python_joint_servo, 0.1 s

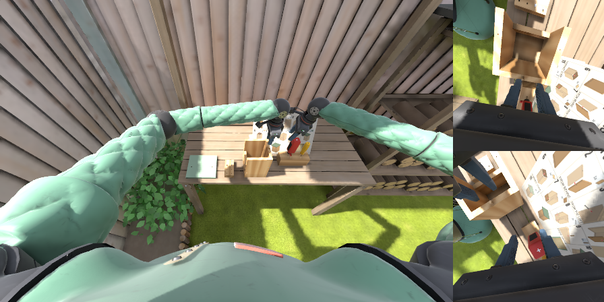R joints 56 64 -70 109 77 -69 -32, 725 -366 1028, 13 22 -97, 95 -30 6, 45. L joints 68 5 -85 88 67 -90 -9, 695 -242 1020, 1 -1 -100, 100 0 1, 31. Torso joints 891. Base. Head 0 52. Camera 141 -10 1642, 61 1 -79, 0 -100 -1
right.servo_j([0.978, 1.123, -1.227, 1.895, 1.345, -1.211, -0.550])
right.gripper.move(0.045)
left.servo_j([1.181, 0.095, -1.489, 1.539, 1.161, -1.576, -0.150])
left.gripper.move(0.031)
torso.move(0.891)
base.move(0.000, 0.000, 0.000)
head.move(0.000, 0.906)

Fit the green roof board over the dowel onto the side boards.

right.servo_j([0.996, 1.036, -1.234, 1.885, 1.326, -1.262, -0.538])
left.servo_j([1.164, 0.206, -1.494, 1.680, 1.094, -1.524, -0.139])
left.gripper.move(0.045)
base.move(0.000, 0.000, -0.001)
